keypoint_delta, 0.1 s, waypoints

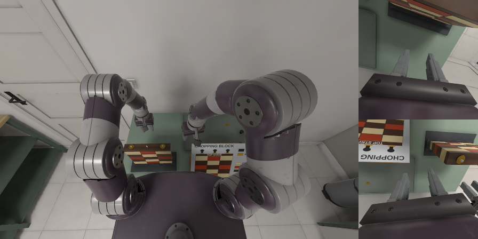R 53 589 313, -10 99 6, -96 -8 -26, 44. L -190 675 409, 2 100 -4, -99 1 -13, 40. Base. Head 0 54. Camera 947, 0 81 58, 100 0 0

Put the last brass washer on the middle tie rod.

R563502501513499489508503511 L542542531501500511502499494 B500500500 E505501
